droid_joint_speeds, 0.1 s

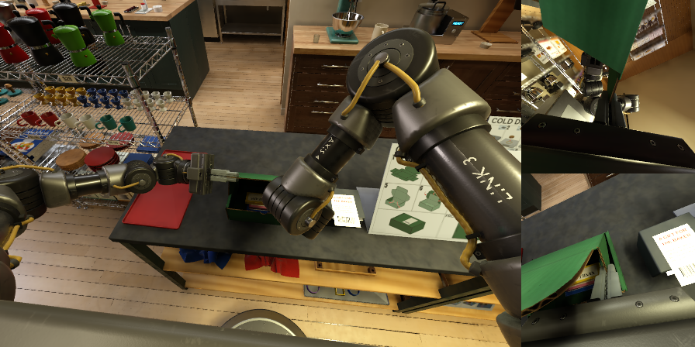R joints 104 -14 -133 125 -79 -42 63, 484 -74 129, 68 -1 -73, -11 -99 -8, 2. L joints 60 49 -93 98 7 54 20, 467 113 226, -16 -98 15, 73 -1 68, 2. Torso joints 763. Base. Camera 127 8 655, 64 6 -77, 10 -100 0

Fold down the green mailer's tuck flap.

[0.01, 0.00, -0.02, 0.01, 0.00, 0.00, -0.18, 1.00, 0.00, 0.00, 0.00, 0.00, 0.00, 0.00, 0.00, 1.00, 0.000, 0.000, 0.000, 0.00]
